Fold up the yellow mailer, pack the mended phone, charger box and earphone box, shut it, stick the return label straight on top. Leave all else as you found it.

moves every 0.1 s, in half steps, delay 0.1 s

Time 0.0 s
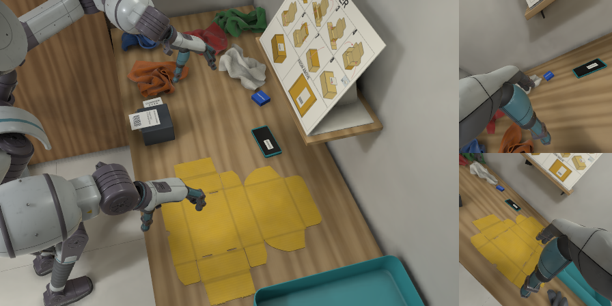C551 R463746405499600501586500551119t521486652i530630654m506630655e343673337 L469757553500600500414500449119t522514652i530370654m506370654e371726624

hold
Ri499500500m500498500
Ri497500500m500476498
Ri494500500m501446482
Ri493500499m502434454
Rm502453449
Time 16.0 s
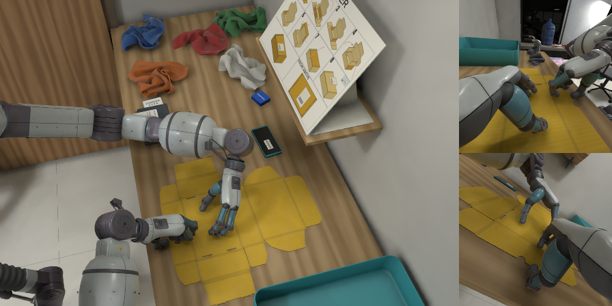C551 R461804417517598505594483529029t524523634i525590635m508554593e422784293 L485800432446579469463511592075t524490654i530394655m505395655e401766501

R517482505502500494500t500507497 Lt478504497
R520480504t500508496
R524480505 Lt477503497m497497501
R525480507
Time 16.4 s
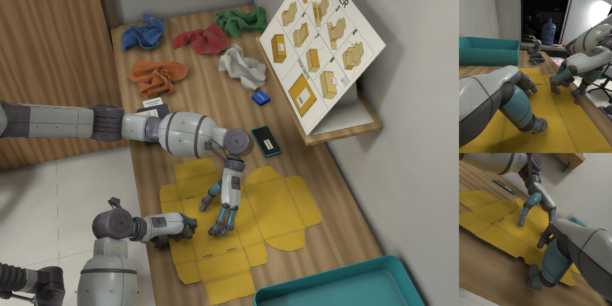C551 R461801417520598506594480529029t524523635i525590635m508554593e422784294 L485800432446578469462510592075t524490653i530394655m505394654e401766501

R524480509t500508496 Lt477504497m498497502
R515484506t500499500
R510490503t500496502 Lt476504497m498497502
hold
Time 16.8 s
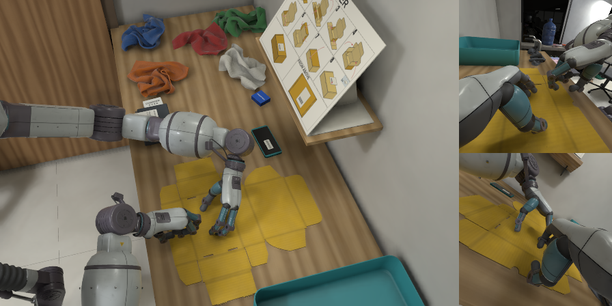C551 R464797418520598506594479528022t524530631i525590635m508554593e425783296 L485800432446578469462510592075t523490653i530394655m505394654e401766501

hold
Lt475504496
hold
Lm499496502
R508506502 Lt474504496
R512508503e505494497
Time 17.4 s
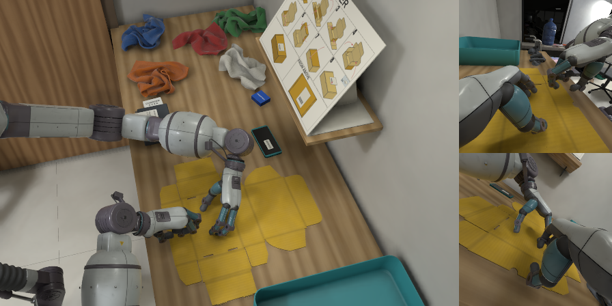C551 R464796418520598506594479528026t524526633i525590635m508554593e425783296 L485800432446578469462510592076t523490653i530394655m506394654e400766501

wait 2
R506506502
Lt474505496
hold
R500516500
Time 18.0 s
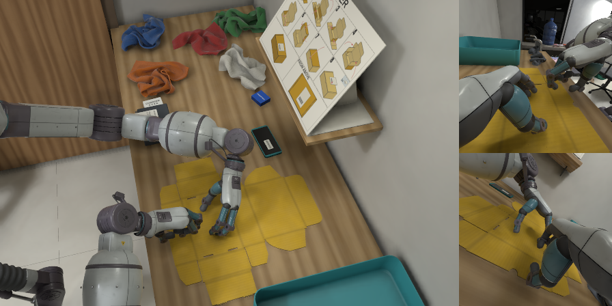C551 R465796418520598506594479528026t524526633i525590635m508554593e425782296 L485800432446578469461510592076t523490653i530394655m506394654e400765501

R490532497499500504500
R481536495 Lm498495502
R479526494499500504500
R479518494499500504500
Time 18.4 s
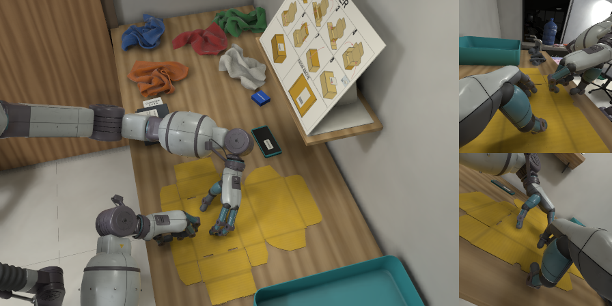C551 R462801417519598505594480528026t524526633i525590635m508554593e423784294 L485800432446578469461510592076t523490653i530394655m506394654e400765501

R485516496 Lt474506496
R490520497
R498522499499500502500e496500493
R504518501
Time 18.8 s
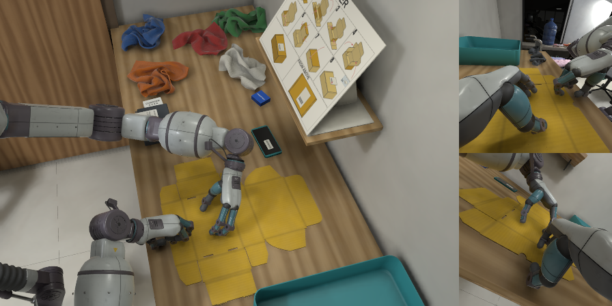C551 R458804416518598505594482528026t524526633i525590635m508554593e420785293 L485800432446578469461510592076t523490653i530394655m506394654e400765501

hold
Rt500499501
hold
Lt475506497
R510508503 Lm499494502
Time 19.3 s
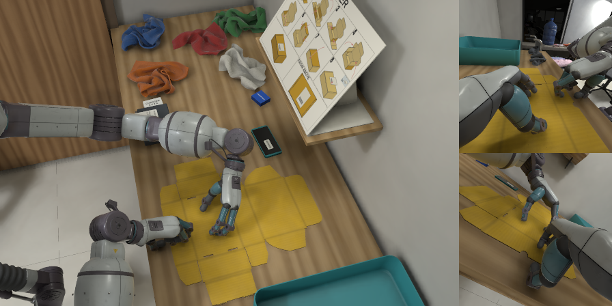C551 R457805416517598505594482528026t524526633i525590635m508554593e420785292 L485800432446578469461510592076t523490653i530394655m506394654e400765501

R516506502500498500500
R522506504t500499501 Lt475507496m499494501
R527508506t500499501 Lt488505499m499498501
R529508508 Lt496498500i500503500m500501500
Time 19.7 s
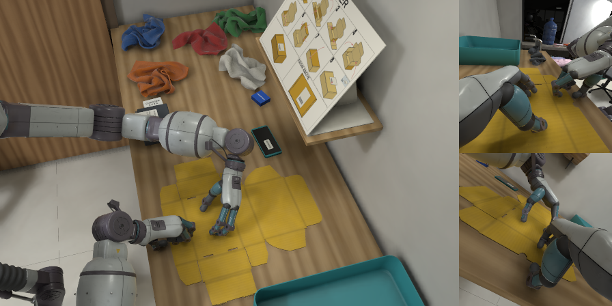C551 R460805416517598505594482529026t524526633i525590635m508554593e420784292 L485800432446578469461509592075t523489654i530394655m506394655e401765501

R529508508 Lt498494500i500505500m500503500
R525508507 Lt497492499i500505500
Lt496494499
Rt501505499 Lt495496500i500500499m498503501
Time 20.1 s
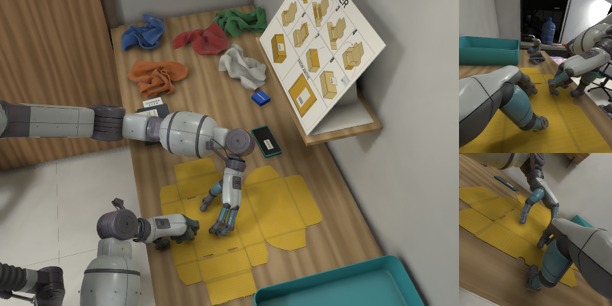C551 R462804417516599505594483530031t524521635i525590635m508554593e422784293 L485800433446579470463510592071t527487654i530399655m508393654e401765501

R518512503t501506498 Lt494499500i500498500
Lt493501500i500497500m498502501
Rt501508497 Lt493503500i500497500
hold
R515506504501500496500t501509496 Lt493503500m499501501
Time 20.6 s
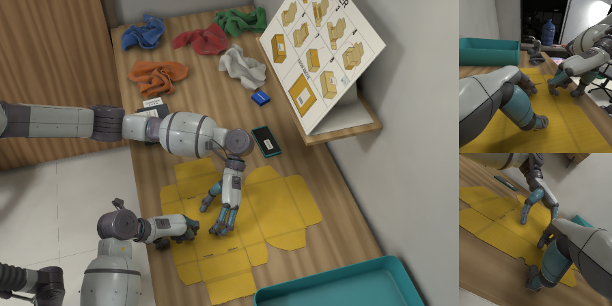C551 R462804417516599505594483530031t524521635i525590635m508554593e422784293 L485801433447579469463512592070t528485653i530396655m507393653e401766501

R515498504502500492500t501510496 Li500499500
R515490504t501510496 Lt493504500
R517482505502502494500t501511495e512494501
R521478506t501512495
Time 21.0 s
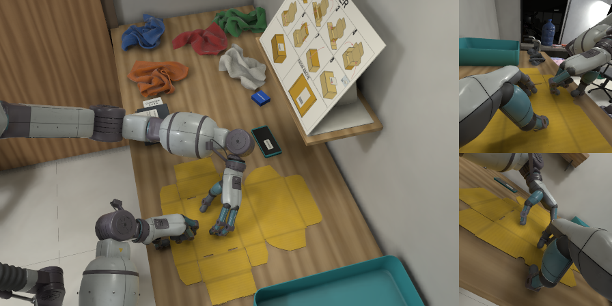C551 R462803417518598506593481530030t524522635i525590635m508554593e421784293 L485801433447579469463511592071t529486653i530395654m508394653e401766501

R525480507
R527480508t501512495
R525480507t501512495
R523488507
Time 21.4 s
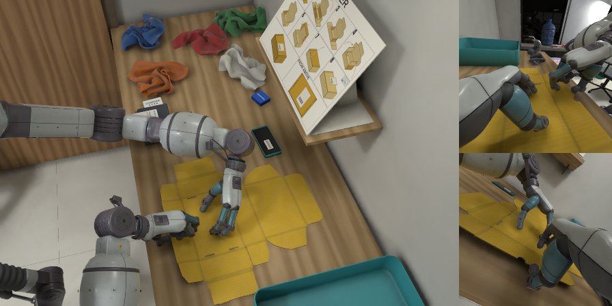C551 R463798417520598506593480529028t524524633i525590635m508554593e424783294 L485801433447579469463511592071t529486653i530395654m508394653e401766501

hold
R517506505
hold
hold
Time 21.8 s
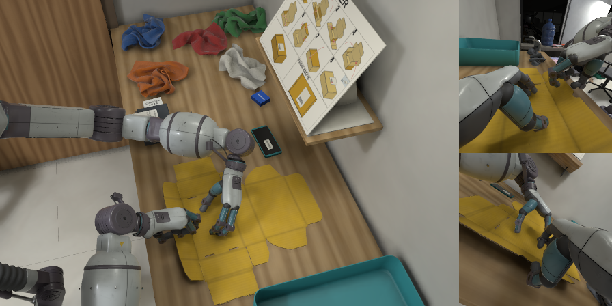C551 R464796417520598506593479529023t524528630i525590635m508554593e425782295 L485801433447579469463511592071t529486653i530395654m508394653e401766501

R506528502499500502500t502505500
R497542497t502504502
R491542495499500504500t502503503
R490532497t502502503e488504490
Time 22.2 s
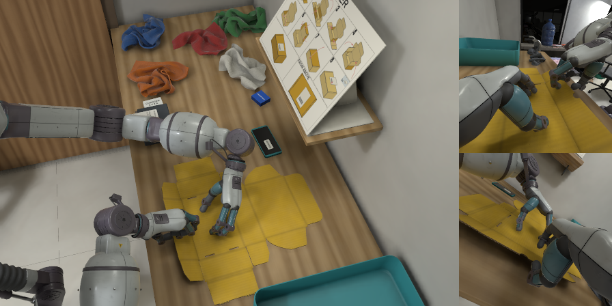C551 R462798417519598506593480530022t524530630i525590635m508554593e423783294 L485801433447579469463511592071t529486653i530395654m508394653e401766501

R488522497499500504500t501502503
R487518496t501501502
R490520497t499496501
R496520499t499495500
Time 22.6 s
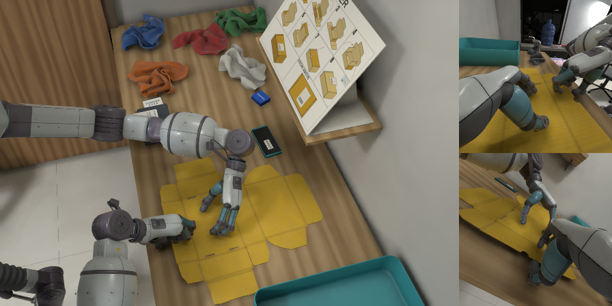C551 R459803416517598505594482530021t525531634i525590635m508554593e421784292 L486801433446578469463512592071t530486653i530395654m508394653e401766501

R502516501
Rt499496500
Ri500500501
Rt499496501
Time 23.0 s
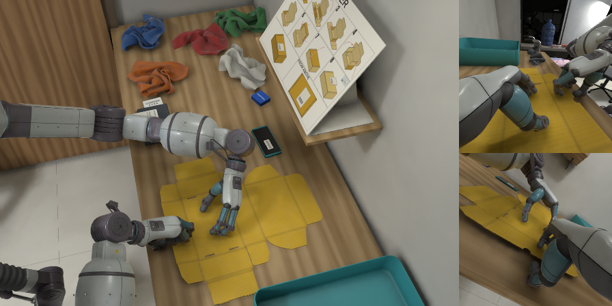C551 R458805416517598505594482530023t525529632i525590634m508554593e420785292 L486801433447578469463512592071t529486653i530395654m508394653e401766501

R504508499t499496501
R512506501t500495502i500501501
R520506504
R526506505500498500500t499497501
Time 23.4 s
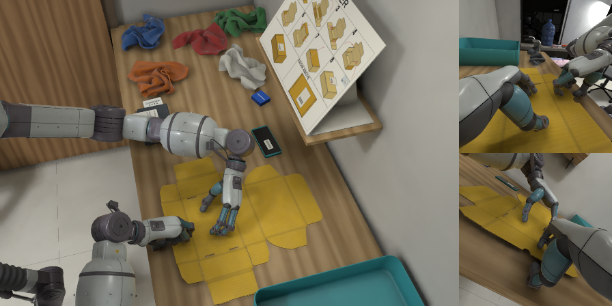C551 R459805416517598505594483530026t524526633i525590635m508554593e420785292 L486801433447578469463512592071t529486653i530395654m508394653e401766501

R527506506t499499501
R524502505t499500501
R515496504e513492499
R513488504t500502500i500500499
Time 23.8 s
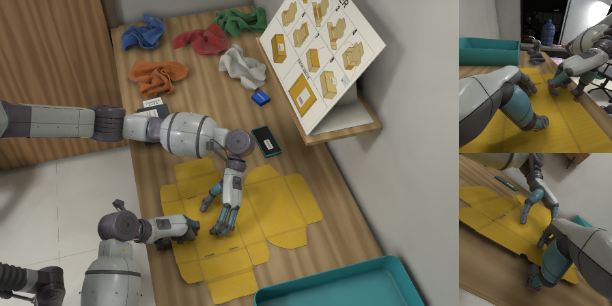C551 R463805417516599505594483530030t524523634i525591636m508554593e422784293 L486801433447578469463512592071t529486653i530395654m508394653e401766501

R512480503
R512474503t500503499
R513472504
R519470505
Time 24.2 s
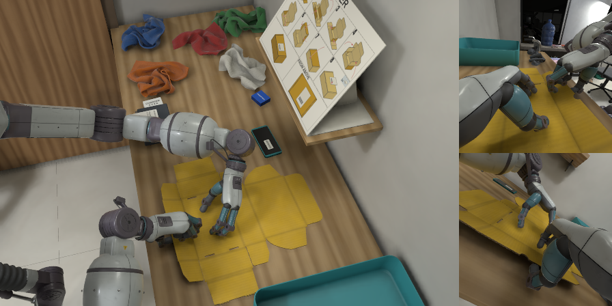C551 R464801417517598505594482530028t524524634i525591635m508554593e424782294 L486801433446578469463512592071t529486653i530395654m508394653e401766501

R523468508t500503498
R526468510
R530470511
R538474511501500498500e526484511
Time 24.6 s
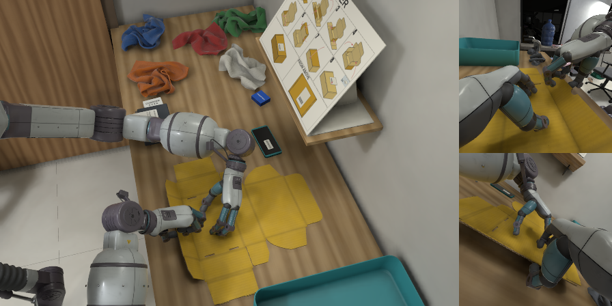C551 R468794418517598506594482530027t524525634i525591635m508554593e428781296 L486801433446578469463512592071t529486653i530395654m508394653e401766501

R544480512502500494500e521484506
R546492513504500485500e507492498
R544498512509500476500e494500490
R537506510511500470500
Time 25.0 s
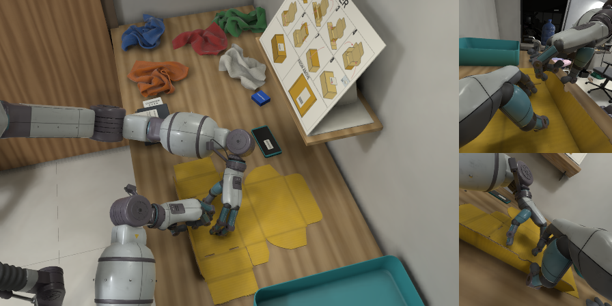C551 R476789421523597507592476530026t524526633i525591635m508554593e431778298 L486801433446578469463512592071t529486653i530395654m508394653e401765501

R529510508511500468500t501501500
R519512505507500477500
R510510503
hold
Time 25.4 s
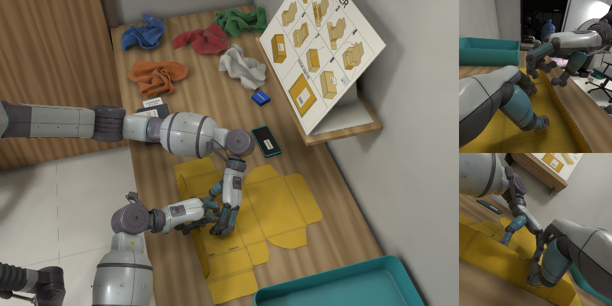C551 R482789423541590513586457528025t524527632i525591635m508554593e428780295 L486801433447578469463512592071t529486653i530395654m508394653e401766501

Rt500500501
R502508501499500502500t500499501
R488506497496500515500
R474506490489500530500e516490511
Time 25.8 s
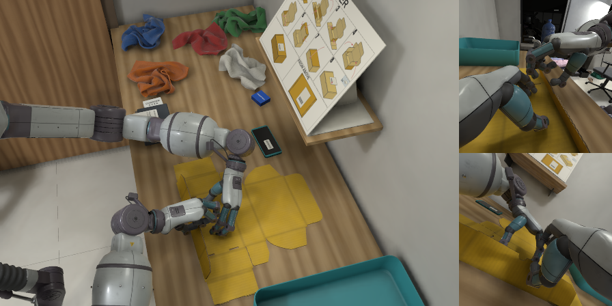C551 R481789423541590513586457528025t524527632i525591635m508554593e428780295 L486801433447578469463512592071t529486653i530395654m508394653e401766501

R464510488488500534500t500499501e517490513
R456512486488500534500e512496510
R448496479488498534500e510496509
R452472470489494532500e517486499
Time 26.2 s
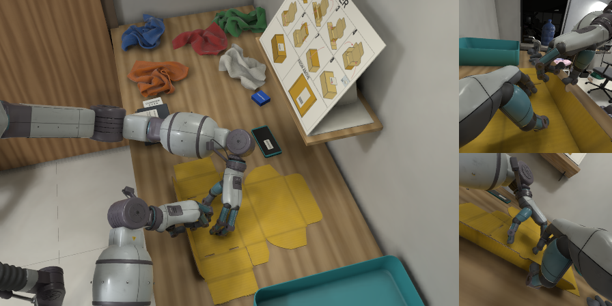C551 R472791419519598506593480531027t524526634i525591635m508554593e430779297 L486801433446578469463512592071t529486653i530395654m508394653e401766501

R488458447492482523500e519460455
R530456423494470515500e513434408
R557456410495462509500
R561456407496460507500
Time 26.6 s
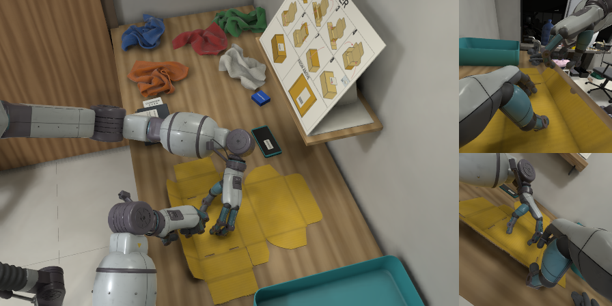C551 R471782407505600502589494545027t524526634i525591635m508554593e433771288 L486801433446578469463512592071t529486653i530395654m508393653e401766501

R561458409496462507500
R559460417498464508500
R540474447498476506500
R517492478
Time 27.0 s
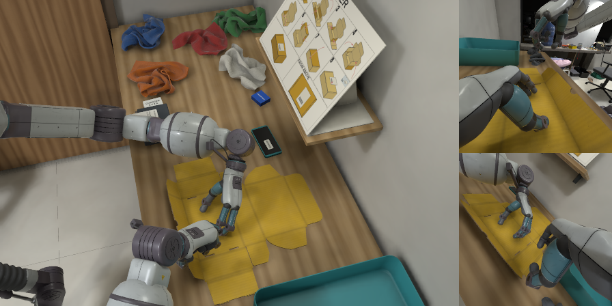C551 R482773389501600500574499567027t524526634i525591635m508554593e432754267 L486801433446578469463512592071t529486653i530395654m508394653e401766501

hold
hold
hold
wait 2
R502506501
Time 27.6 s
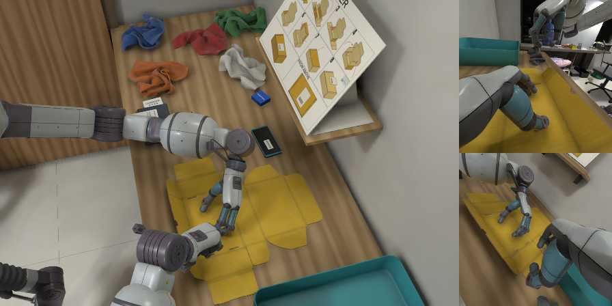C551 R483772388500600500573500569027t524526634i525591635m508554593e431752265 L486801433446578469463512592071t529486653i530395654m508394653e401766501

hold
hold
hold
R515502498500492500500 L491506495513502491500t492494500i500508500m498508501
R526504497500484500500 L493476494524502482500t493482498i500515499m498512500
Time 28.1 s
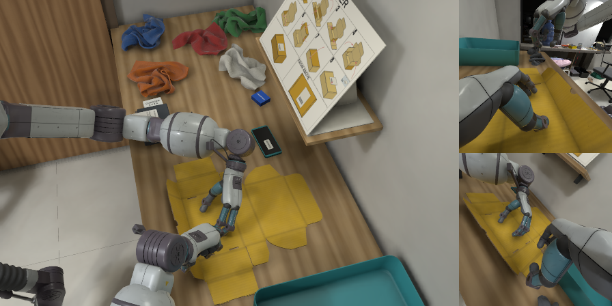C551 R482773388500600500573500569027t524526634i525591635m508554593e431752264 L486801433446578469463512592071t529486653i530395654m508394653e401766501

R532502497500482500500 L493454496529496477500t497470495i500521497m498516499
R528500496500482500500 L494438500527488477500t501469493i500522496m499515498
R526500495500482500500 L484446504521478479500t502476494i500518496m500514498
R522502496500484500500 L484466506513476485500t498515504i500493503m500497502
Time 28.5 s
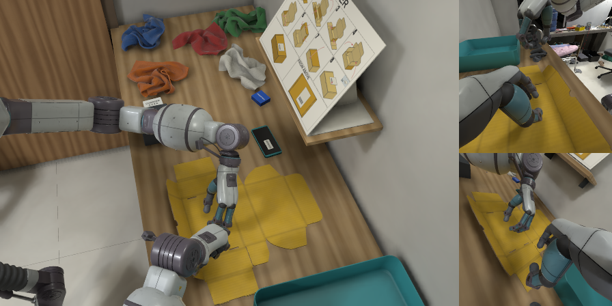C551 R488773387500600500564500577027t524526634i525591635m508554593e432750264 L485793433460590484461499592024t523458649i530417652m506410652e398762508

R513504497 Lt498519507i500491504m500496503
L498500501t498515505i500494503m500499502
L501504498
Lm500505500
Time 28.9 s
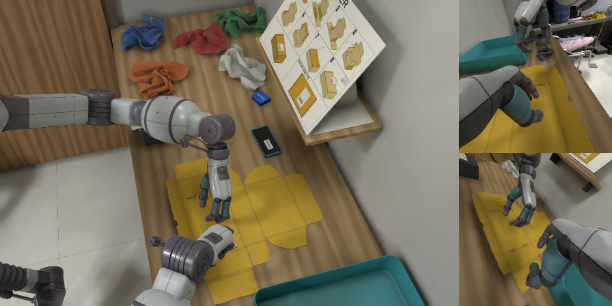C551 R491773387500600500558500581027t524526634i525591635m508554593e433749264 L483789433468593485452497587035t522468653i530415654m506411654e393761514

Lt500494499i500502500m500501500
R500500500 L500500500t499500500i500499500
R500498500 L498498501501498498500t500501500i500499500m500500501
R502498501500498500500 L495498503502494499500t500495499i500504499m500503499
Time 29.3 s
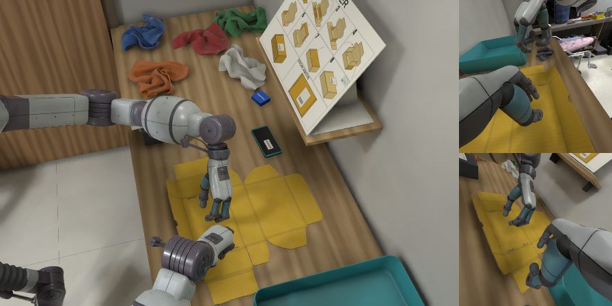C551 R491773387501600500558500581027t524526634i525591635m508554593e433749264 L483789433467593485452497588029t521465653i530417654m506414654e393761514

R508500500499492502500 L488492505504484495500t501487497i500509498m500505498
R519502499499484502500 L480484505507474490500t500502501i500499501m500501500
R528502497500482500500 L475480508510466486500i500496501m500500501
R528502496500482500500 L473480507510464486500
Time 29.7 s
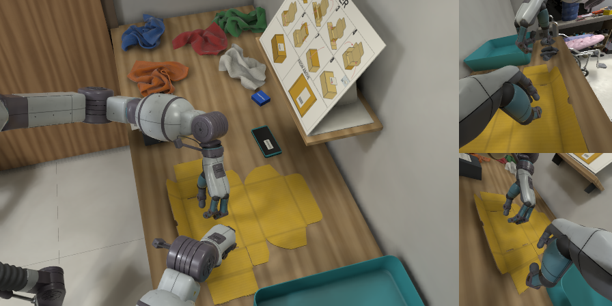C551 R493773387500600500553500585027t524526634i525591635m508554593e434748265 L481787434473595485442497582019t522459651i530422654m506417653e388761518

R528502496500482500500 L474480505508464488500t500503500
R528502496500480500500 L476478506508464488500
R528502496500480500500 L476480506510464486500
R528502496500482500500 L476480506510464486500
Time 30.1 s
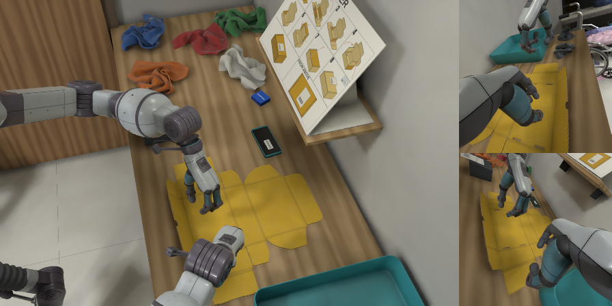C551 R499773386500600500541500591027t524526634i525591635m508554593e436747266 L476782435486598486423498563030t521467653i530417654m506417654e378761525

R528502496500482500500 L474482505510464486500
R528502496500482500500 L474482503510464488500
R528502496500482500500 L474486503510464488500
R528502496500482500500 L473490501509464490500
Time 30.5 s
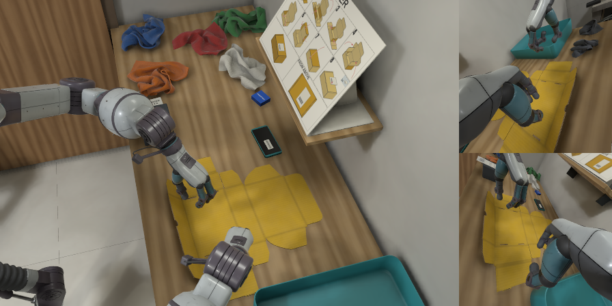C551 R505773385500600500528500596027t524526634i525591635m508554593e439747269 L472778437499600491409503541030t521467653i530417654m506417654e371762528

R528502497500480500500 L471494498507464491500
R530500496500480500500 L468498495506462493500
R528502496500482500500 L466506495506462493500
R528502496500482500500 L467512493505462495500
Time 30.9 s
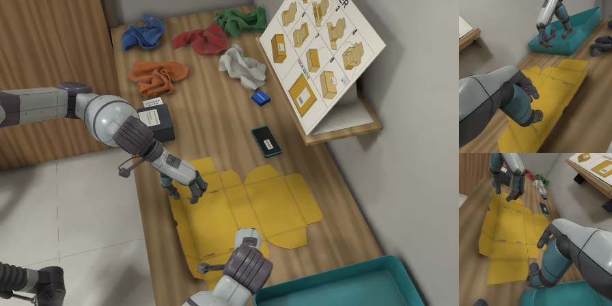C551 R511773384500600500514500599027t524526634i525591635m508554593e442746273 L466776437508600497401508515030t521467653i530417654m506417654e368766526

R528502496498482499500 L465518490503462497500
R530502496498482499500 L464522488502460499500
R528504497500482500500 L470532489503462497500
R528500496500482500500 L477544492504464495500e494538463
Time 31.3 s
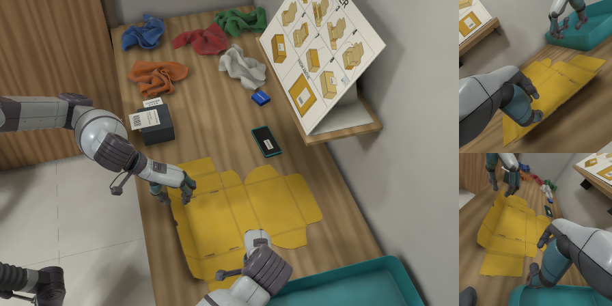C551 R517774383500600500501500600027t524526634i525591635m508554593e446746278 L459779436512599501402512487030t521467653i530417654m506417654e367774520

R528500496500480500500 L491552495504476493500e486528477
R528500497500480500500 L508554502504490493500e477518492
R528502496498482499500 L519554505505498491500e475512501
R528502496498482499500 L521552508505500491500e474508503
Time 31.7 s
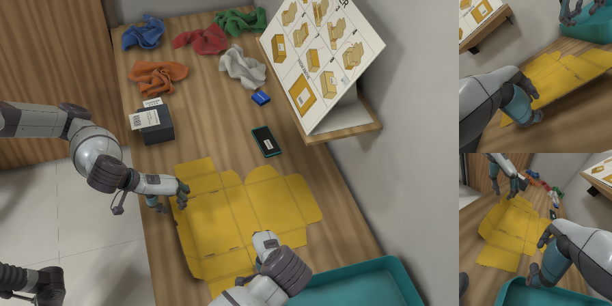C551 R523774383500600501487499599027t524526634i525591635m508554593e450745284 L457788435517598505406517470030t521467653i530417654m506417654e364780515

R521502498500488500500 L515538504502500492500e481506503
R508500500500494500500 L508516502
R500500500 L500504500
hold
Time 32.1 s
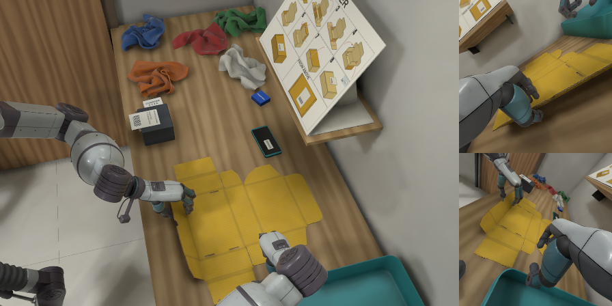C551 R527774382500600501477499597027t524526634i525591635m508554593e453744289 L461795436522597507407523470030t521467653i530417654m506417654e360781515

hold
hold
R500500500
R498498499 L501502498
R496496499
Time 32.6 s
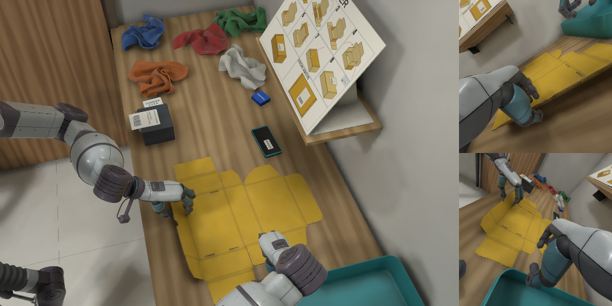C551 R527774382500600500477500597027t524526634i525591635m508554593e453743289 L461795436522597507407523470030t521467653i530417654m506417654e360781515

hold
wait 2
Lt500497500i500503500m500503500
Lt500495500i500505500m500505500
Lm500505500
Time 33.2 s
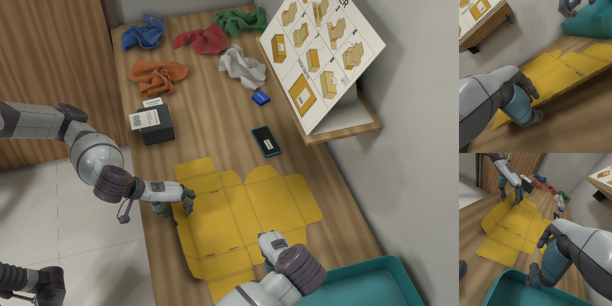C551 R527773382500600500477500597027t524526634i525591635m508554593e453743288 L461796436522597507407523470029t521467653i530417654m506417654e360782515

Lt500496500i500505500m500505500
Lt500497500i500505500m500505500
Lt500497500i500505500m500505500
Lt500496500i500505500m500505500
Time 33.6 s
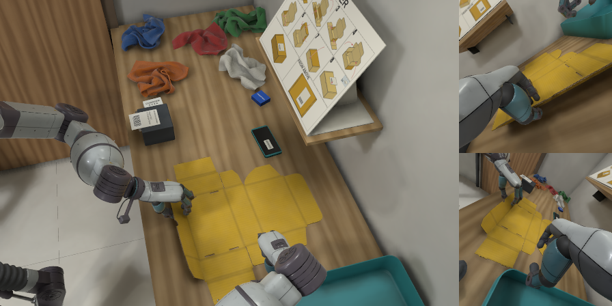C551 R527773382500600500477500597027t524526634i525591635m508554593e453743288 L461796436522597507407523470017t522461653i530424655m506424655e360782515

Lt500496500i500505500m500505500
Lt500496500i500505500m500505500
Lt500496500i500505500m500505500
Lt500496500i500505500m500505500
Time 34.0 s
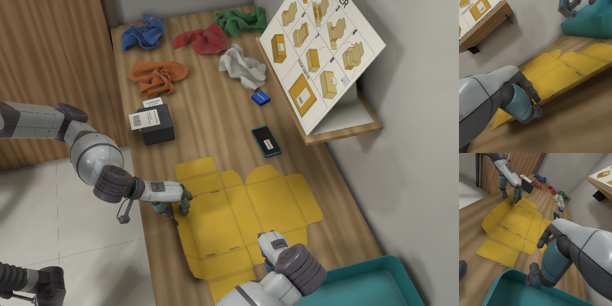C551 R527773382500600500477500597027t524526634i525591635m508554593e453743288 L461796436522597507407523470007t522457653i530430655m506430655e360782515

Lt500495499i500504499m500502499
Lt502482493i500511495m500505496
Lt503471487i499518491m501509494
Lt504470486i499519490m501511494
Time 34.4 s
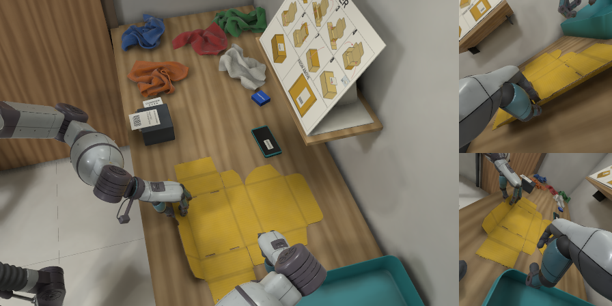C551 R527773382500600500477500597027t524526634i525591635m508554593e453743288 L461795436522597507407523470001t522454653i530433655m506432654e360781515

Lt503472488i499520491m501511495
hold
hold
hold
Rt505502501i500504502m500500501
